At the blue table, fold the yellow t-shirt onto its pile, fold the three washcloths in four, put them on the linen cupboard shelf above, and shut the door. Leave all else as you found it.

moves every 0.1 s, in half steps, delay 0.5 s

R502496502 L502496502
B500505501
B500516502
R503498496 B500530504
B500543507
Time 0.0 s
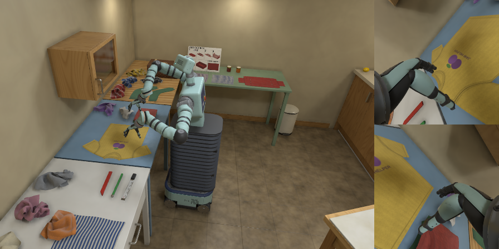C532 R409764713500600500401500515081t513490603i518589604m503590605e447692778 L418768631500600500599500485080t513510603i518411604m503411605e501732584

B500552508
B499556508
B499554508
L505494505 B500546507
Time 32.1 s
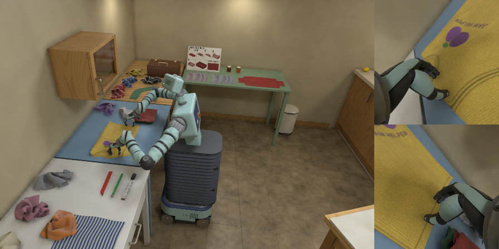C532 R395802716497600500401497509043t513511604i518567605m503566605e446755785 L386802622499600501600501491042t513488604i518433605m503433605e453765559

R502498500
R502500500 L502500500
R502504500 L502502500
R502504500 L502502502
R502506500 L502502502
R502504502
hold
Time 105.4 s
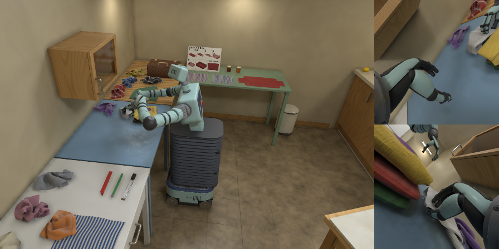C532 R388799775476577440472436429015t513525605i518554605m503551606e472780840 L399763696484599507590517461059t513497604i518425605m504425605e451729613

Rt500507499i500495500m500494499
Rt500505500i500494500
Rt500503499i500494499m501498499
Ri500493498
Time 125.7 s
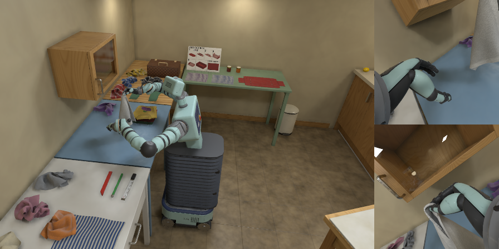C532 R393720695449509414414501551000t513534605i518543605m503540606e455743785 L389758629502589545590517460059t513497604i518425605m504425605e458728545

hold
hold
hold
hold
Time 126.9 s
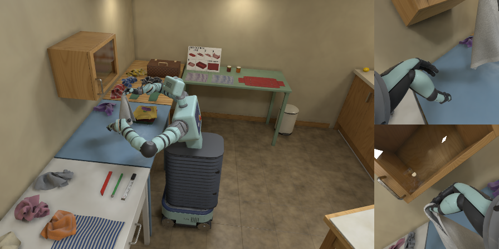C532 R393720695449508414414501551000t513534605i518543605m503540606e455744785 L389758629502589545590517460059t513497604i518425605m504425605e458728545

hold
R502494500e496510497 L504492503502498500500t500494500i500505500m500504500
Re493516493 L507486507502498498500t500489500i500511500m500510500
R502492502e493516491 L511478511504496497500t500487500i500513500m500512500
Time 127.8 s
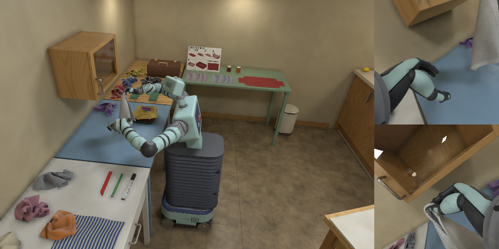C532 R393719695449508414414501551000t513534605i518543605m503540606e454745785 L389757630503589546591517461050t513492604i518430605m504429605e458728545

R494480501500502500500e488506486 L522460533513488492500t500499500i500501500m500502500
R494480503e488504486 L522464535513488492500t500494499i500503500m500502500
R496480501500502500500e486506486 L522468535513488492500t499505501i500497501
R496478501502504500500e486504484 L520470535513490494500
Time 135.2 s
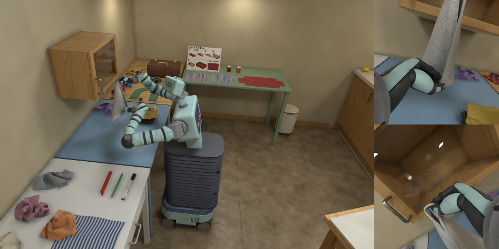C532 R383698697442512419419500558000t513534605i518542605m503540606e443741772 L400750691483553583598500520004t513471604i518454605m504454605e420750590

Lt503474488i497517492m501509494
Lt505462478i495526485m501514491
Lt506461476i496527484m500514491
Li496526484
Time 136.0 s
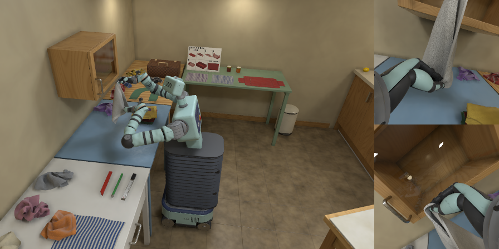C532 R383698697442512419419500558000t513534605i518542605m503540606e443741772 L400749691483553583598500520000t513468605i518459605m505460605e420750590

hold
hold
hold
R502496498502500498500 L503498496498502502500
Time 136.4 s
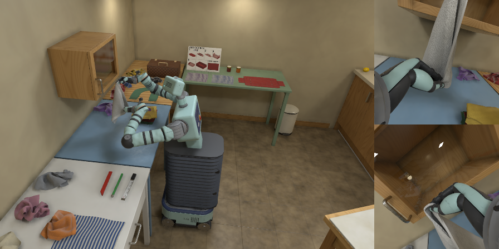C532 R383698697442512419419500558000t513534605i518542605m503540606e443741772 L400749691483553583598500520000t513467605i518459605m504461605e420749590

R502498498 L501498494
R504498501504502497500 L502496488496500499500
R504500501507502495500 L500496482494502501500
R504502501511500495500 L499496474492502503500
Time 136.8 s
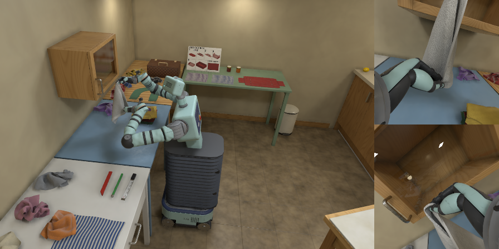C532 R383698697442512419419500558000t513534605i518542605m503540606e443741772 L400749691483553583598500520000t513467605i518459605m504462604e420749590

R504504501513502494500 L498496467488502500500
R504504501515502490500 L497494463486504500500
R504506499518502488500 L495494459486504502500m501511493
R506510499518502488500 L496494457484504502500
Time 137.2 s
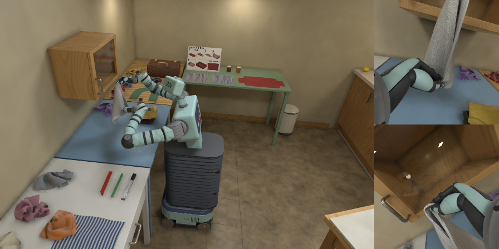C532 R383699697442516420419500559000t513534605i518542605m503540606e443740772 L400749690483555582598501519000t513467605i518459605m504462604e420749589

R506510499517502490500 L496492457482504502500
R506510499517502490500 L493490459482502502500
R506512499520502488500 L493490459484502502500
R506514497520502488500 L493488459484504502500
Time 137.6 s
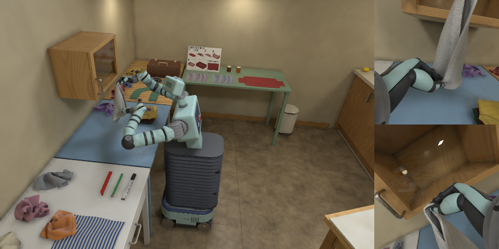C532 R383701697443527423420499559000t513534605i518542605m503540606e443736772 L399749682485562577599503517000t513467604i518459605m504462604e422746583

R507514495520504488500 L495488461484504502500
R507514495520504488500 L495488461484504502500
R507516495518502488500 L493486463482504502500
R507516495518502488500 L493486463482504502500
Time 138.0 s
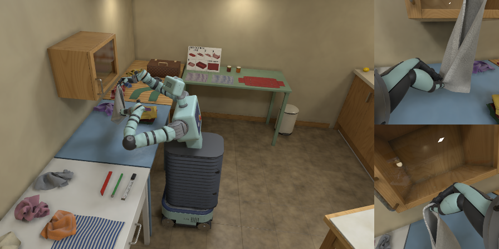C532 R384704697444542428420497560000t513535605i518543606m503540606e443732772 L397749672486571569599507514000t512467604i518459605m503462604e426740575

R507518495518502488500 L493486465484504500500
R507518493518502488500 L493486465484504502500
R507518491520502488500 L493486465484504502500
R508518489520502488500 L494484467482504502500
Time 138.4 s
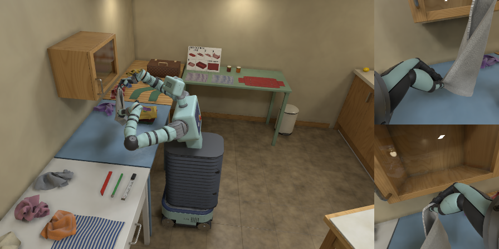C532 R385709696447557437421495562000t513535605i518543606m503540606e443726770 L395747663487579559599509509000t512467604i518459605m503462604e430736568

R508520489518502488500 L494482469482502502500
R508520489518502488500 L492482469484502502500t506464478
R508520489519502490500 L492484471484504502500
R508520487519502490500 L492484471482504502500
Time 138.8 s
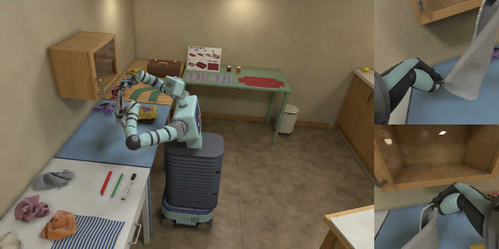C532 R386714695452569446422493562000t513535605i518543606m503540606e442722767 L393745655488586549599511505000t512467604i518459605m503462604e434732564

R508522487518502488500 L494482471484504502500
R508524487518502488500 L494480473484504502500
R508524483518502488500 L493480475482504502500
R506522483518502488500 L491482477484504502500
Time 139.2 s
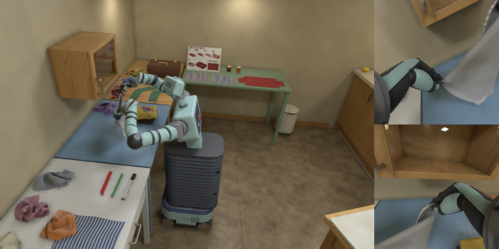C532 R387720693457580458422491562000t513535605i518543606m503540606e441717763 L391742647488592538599513501000t512466604i518459605m503462604e436728562

R506522483517502490500e498474469 L493482479484502502500e498498502
R508520485515502490500e500472472 L494484481486502502500e495496505
R508516487513502492500e499480474 L496484485488502502500
R505514491511502493500e497490477 L498488488490502501500
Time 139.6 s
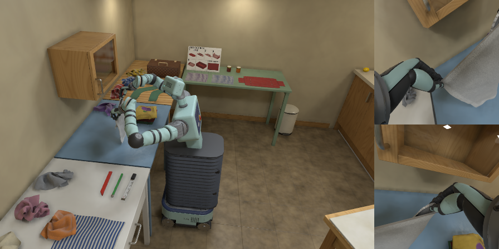C532 R389726690464589471422489562000t513536605i518543606m503540606e439713758 L389739641488596526599514496000t512466604i518459605m503462604e438725560

R503506492509502495500e500488484 L497486492492502501500
R505504495e499494490 L501490496
R506502499502500498500 L502494498498500502500
R504500501 L502496500498500502500
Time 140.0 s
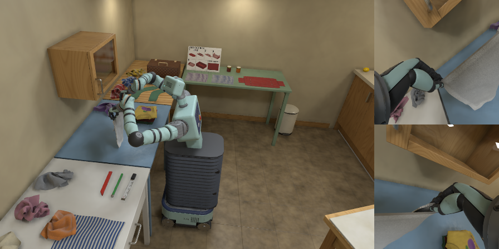C532 R390732686471594483423487562000t513536605i519543606m503540606e439707751 L387736635487598515599514492000t512466604i518459605m503461604e439723561

hold
hold
hold
hold
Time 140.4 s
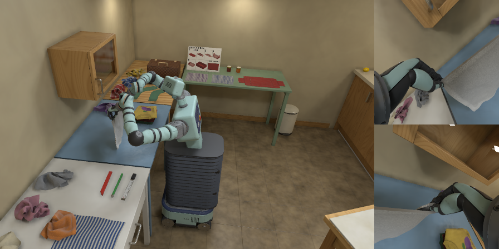C532 R390734685473596488423486562000t513536605i519543606m503540606e439704747 L386734633487599511599514490000t512466604i518459605m503461604e439721561

hold
hold
hold
hold
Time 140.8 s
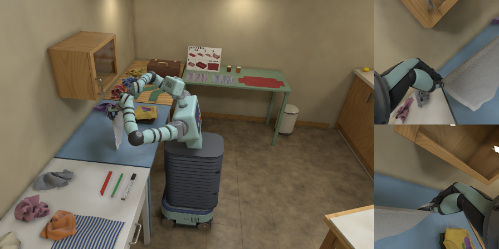C532 R390734684474596489423486562000t513536605i519543606m503540606e439704747 L386734633487599510598514490000t512466604i518459605m503461604e439721561

hold
hold
hold
hold
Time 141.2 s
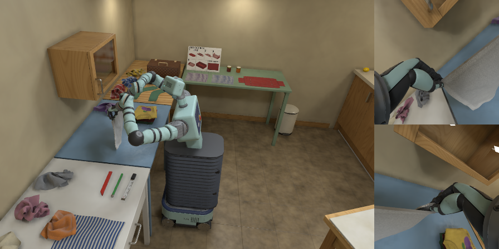C532 R390734684474596489423486562000t513536605i519543606m503540606e439704747 L386734633487599510598514490000t512466604i518459605m503461604e439721561

hold
hold
hold
hold
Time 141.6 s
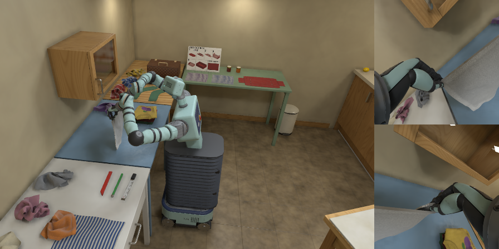C532 R390734684474596489423486562000t513536605i519543606m503540606e439704747 L386734633487599510598514490000t512466604i518459605m503461604e439721561

hold
hold
hold
hold
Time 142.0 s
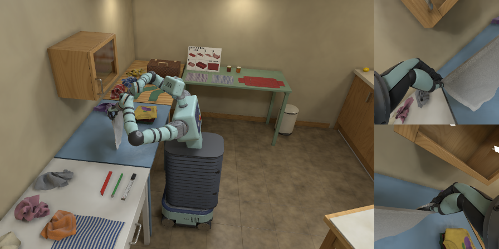C532 R390734684474596489423486562000t513536605i519543606m503540606e439704747 L386734633487599510598514490000t512466604i518459605m503461604e439721561

hold
hold
hold
hold
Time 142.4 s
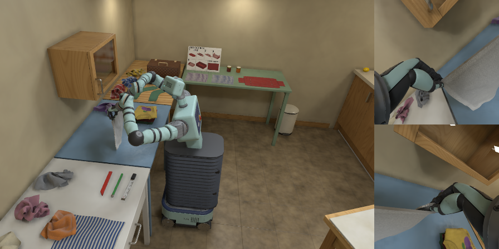C532 R390734684474596489423486562000t513536605i519543606m503540606e439704747 L386734633487599510598514490000t512466604i518459605m503461604e439721561

hold
hold
hold
B498500500
B487500500
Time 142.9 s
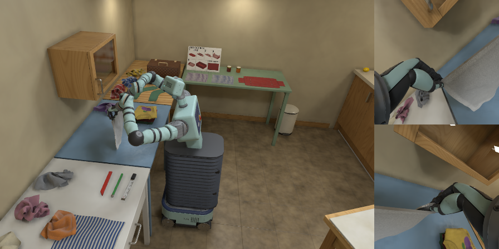C532 R390734684474596489423486562000t513536605i519543606m503540606e439704747 L386734633487599510598514490000t512466604i518459605m503461604e439721561

B472500500
B461500500
B458500499
B464500499
B479500500
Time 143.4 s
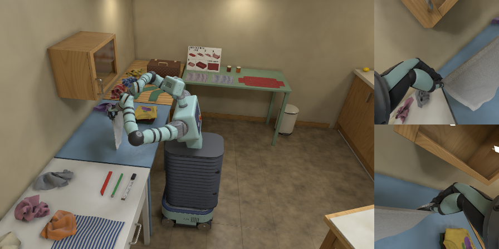C532 R390734684474596489423486562000t513536605i519543606m503540606e439704747 L386734633487599510598514490000t512466604i518459605m503461604e439721561

hold
hold
hold
hold
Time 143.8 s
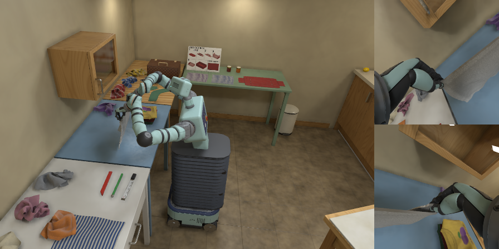C532 R406733683473596489423486562000t513536605i519543606m503540606e455703745 L402733632486599510598515490000t512466604i518459605m503461604e454721559

hold
hold
hold
hold
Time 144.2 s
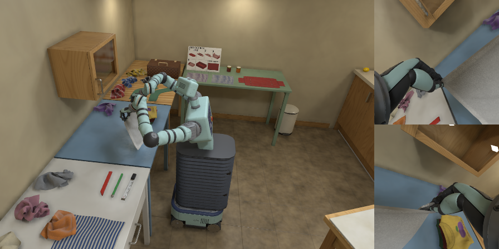C532 R410735683474596489423486562000t513536605i519543606m503540606e459705745 L405735631487599510599514490000t512466604i518459605m503461604e458722559

hold
hold
hold
hold
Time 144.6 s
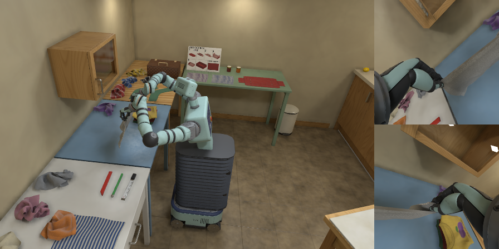C532 R411734682473596489423486562000t513536605i519543606m503540606e460704745 L407734631486599510598515490000t512466604i518459605m503461604e459721559

hold
hold
hold
hold
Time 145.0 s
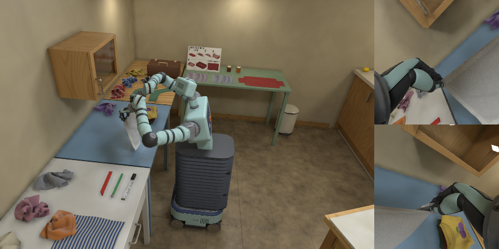C532 R410734682474596489423486562000t513536605i519543606m503540606e459704745 L406734631487599510598514490000t512466604i518459605m503461604e459721559

hold
hold
hold
hold
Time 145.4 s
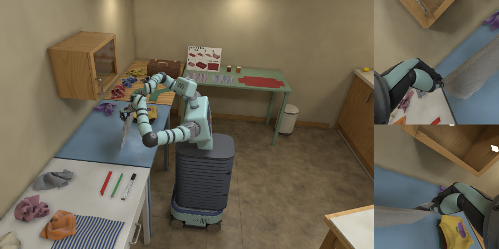C532 R410734682474596489423486562000t513536605i519543606m503540606e459704745 L406734631487599510598514490000t512466604i518459605m503461604e459721559

hold
hold
hold
hold
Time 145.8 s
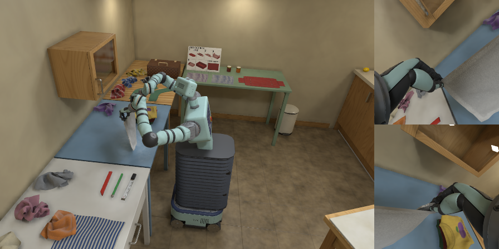C532 R410734682474596489423486562000t513536605i519543606m503540606e460704745 L406734631487599510598514490000t512466604i518459605m503461604e459721559

hold
hold
hold
hold
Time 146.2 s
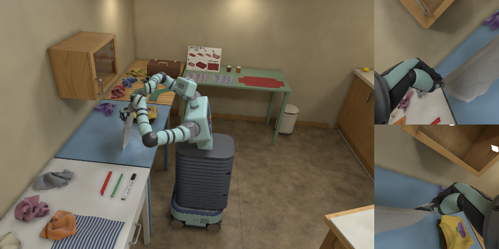C532 R410734682474596489423486562000t513536605i519543606m503540606e459704745 L406734631487599510598514490000t512466604i518459605m503461604e459721559

hold
hold
hold
hold
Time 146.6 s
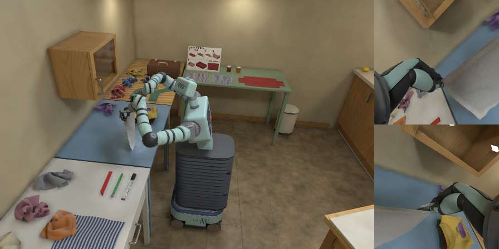C532 R410734682474596489423486562000t513536605i519543606m503540606e459704745 L406734631487599510598514490000t512466604i518459605m503461604e459721559

hold
hold
hold
hold
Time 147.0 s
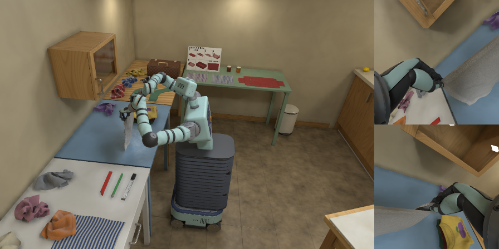C532 R410734682474596489423486562000t513536605i519543606m503540606e459704745 L406734631487599510598514490000t512466604i518459605m503461604e459721559

hold
hold
hold
hold
